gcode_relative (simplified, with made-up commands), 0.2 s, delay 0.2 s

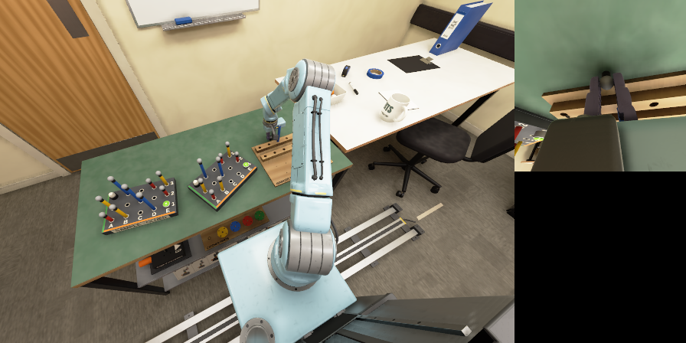R 611 -201 22, 1 0 -100, 0 -100 0, 18. Camera 6 153 698, 52 -25 -81, -43 -90 0

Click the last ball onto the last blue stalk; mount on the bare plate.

G91 G1 X0.0 Y0.0 Z2.0 A0.0 B0.0 C0.0 S0.0
